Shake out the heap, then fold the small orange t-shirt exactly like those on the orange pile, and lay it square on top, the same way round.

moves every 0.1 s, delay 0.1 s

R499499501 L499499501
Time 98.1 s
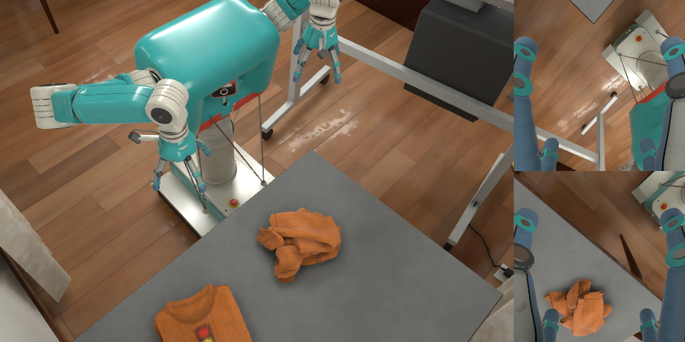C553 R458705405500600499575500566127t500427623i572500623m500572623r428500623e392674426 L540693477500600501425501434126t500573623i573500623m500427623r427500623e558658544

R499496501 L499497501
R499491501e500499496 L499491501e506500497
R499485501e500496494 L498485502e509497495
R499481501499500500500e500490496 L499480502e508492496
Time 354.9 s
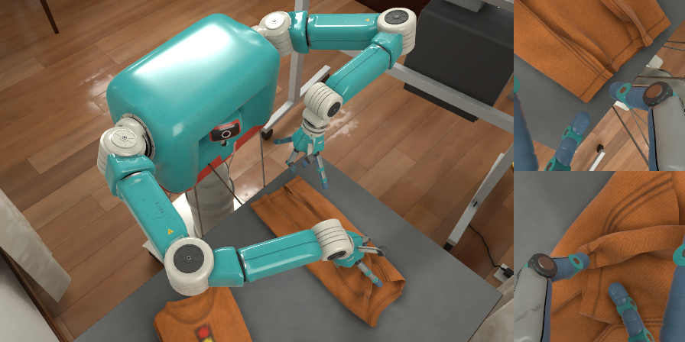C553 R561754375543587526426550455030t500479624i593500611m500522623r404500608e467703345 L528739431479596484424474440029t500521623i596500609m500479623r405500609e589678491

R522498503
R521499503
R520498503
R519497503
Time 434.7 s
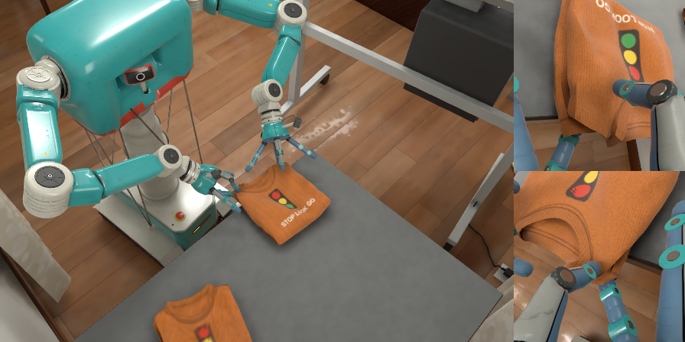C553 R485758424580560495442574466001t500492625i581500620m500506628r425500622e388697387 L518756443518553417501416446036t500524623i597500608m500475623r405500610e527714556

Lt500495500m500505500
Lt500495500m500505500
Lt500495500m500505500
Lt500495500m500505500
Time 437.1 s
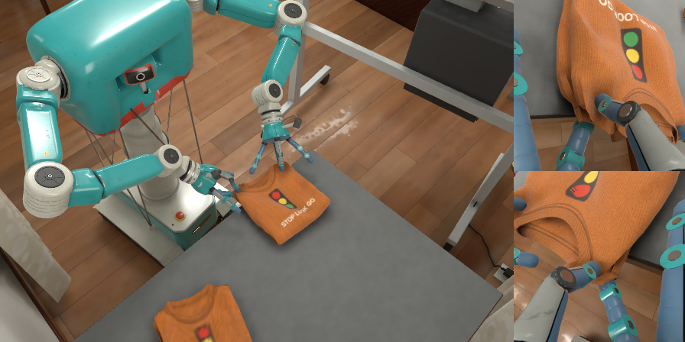C553 R485758424580560495442574466001t500492625i582500619m500506628r425500622e388697387 L518757444518553417501416446000t500503625i584500618m500490628r415500617e527715556

L500501501
L500500501i497500501
L500500501
L499500502i497500501
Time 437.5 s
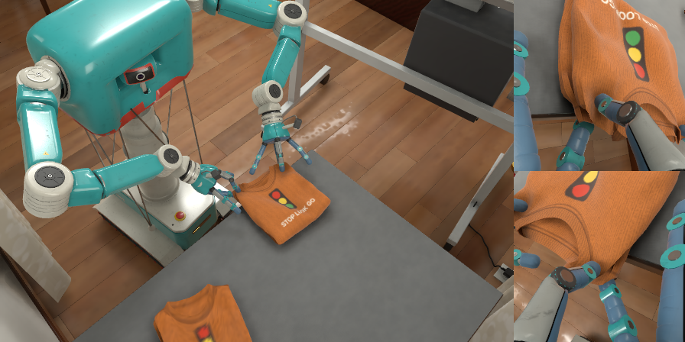C553 R485758424580560495442574466001t500492625i582500619m500506628r425500622e388697387 L518757444518553417501416446000t500503625i579500620m500490628r415500617e527715556

L499500502i498500501
L500500501
L500501501
hold
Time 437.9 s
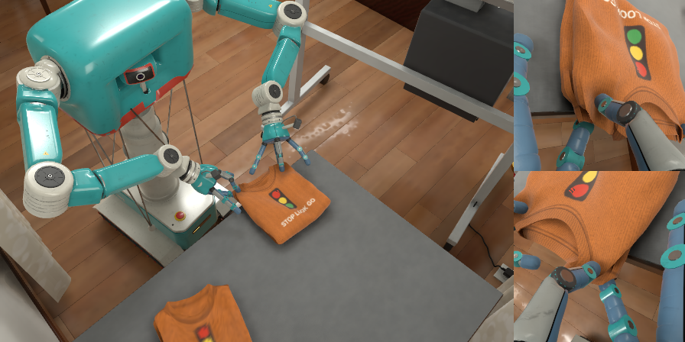C553 R485758424580560495442574466001t500492625i582500619m500506628r425500622e388697387 L518758444518553417501416446000t500503625i576500622m500490628r415500617e527716557

hold
hold
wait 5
R500491500 L500491500
R502483499 L501484499
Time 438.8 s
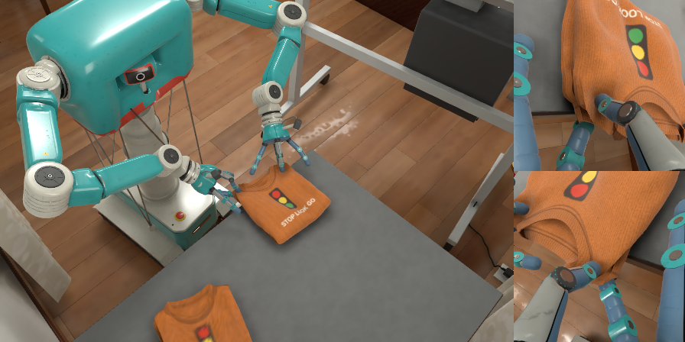C553 R485758424580560495442574466001t500492625i583500619m500506628r425500622e388697387 L518758444518553417501416446000t500503625i576500622m500490628r415500617e527716557

R503479498 L501480499
R503479497 L501479499
R503478496 L502478498e503482498
R503477496501500501500 L502477497501500501500
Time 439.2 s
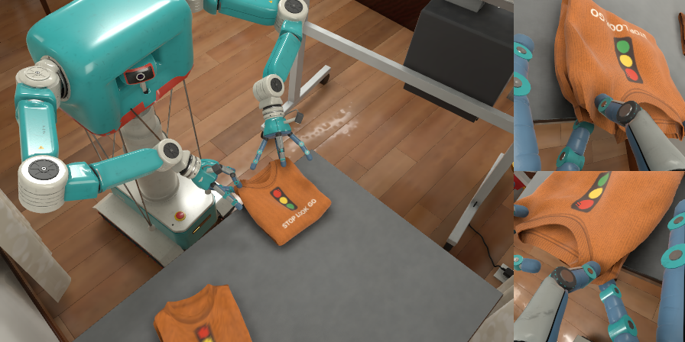C553 R486750423580560495442574466001t500492625i583500619m500506628r425500622e388691387 L519750443518553417501416446000t500503625i576500622m500490628r415500617e528712557

R504476496502500502500e499475503 L502477496502501502500e501488496
R505475495502500502500e500474504 L504476496502500502500e501480495
R505475494502500502500e499476504 L504476496502500502500e501474494
R505475493502500502500e498477505 L504474495e500474495
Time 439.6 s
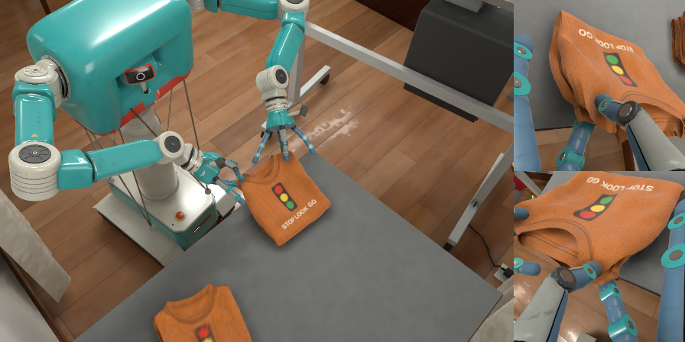C553 R489740420578562496440574468001t500492625i583500619m500506628r425500622e388682388 L520741442517556419503417444000t500503625i576500622m500490628r415500617e528703555

R506474493502500502500e500478506 L504475495502500502500
R506473493502500502500e498477506 L505474495502500502500
R507473491502500502500e500476508 L505474494503500502500
R508473491503500502500e501477509 L506473493503500503500
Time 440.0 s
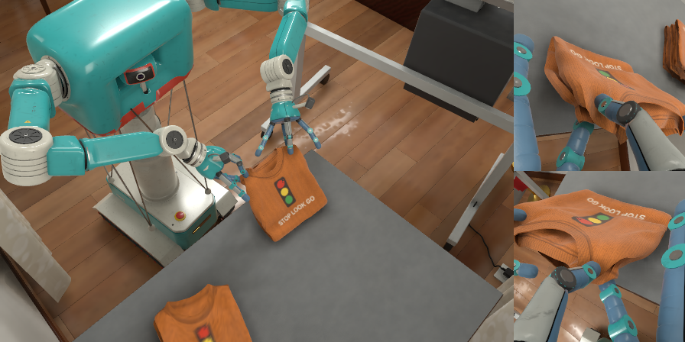C553 R491729417576565498438573471001t500492625i583500619m500506628r425500622e387672390 L523731439515559420505419441000t500503625i576500622m500490628r415500617e528693553

R509474491503500502500 L507474492503500503500
R509473490503500502500 L507474492503500502500
R508474491503500503500 L505474493503500502500
R507474492502500503500 L503474495502500502500
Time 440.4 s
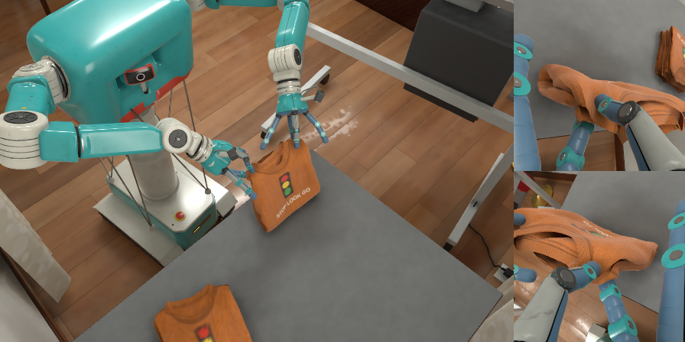C553 R495718412574567501436572474001t500492625i583500619m500506628r425500622e387663394 L526720435512563423508422437000t500503624i576500622m500490628r415500617e527685549

R505473494502500502500 L502474497502500502500
R503473496502500501500 L501474499502500502500
R501474498502500501500 L500474499
R501474499 L501476499501500501500
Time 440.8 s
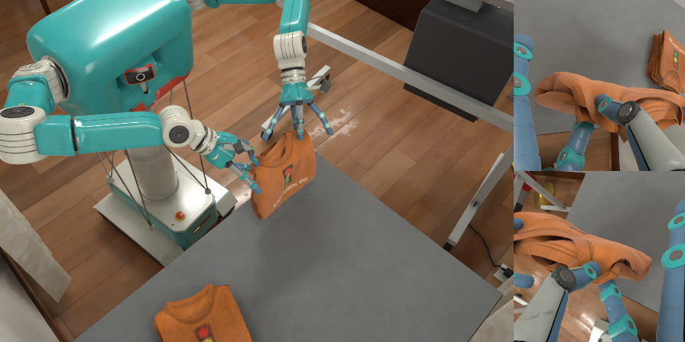C553 R497707410572569504433571476001t500492625i583500619m500506628r425500622e388661395 L527710434510566425511425435000t500503624i576500622m500490628r415500617e525680546

R501475498501500501500e501492504 L501476500
R501476498501500501500 L500476500501500501500
R501477500501500501500 L500477500
R500478500501500501500 L500480500501500501500
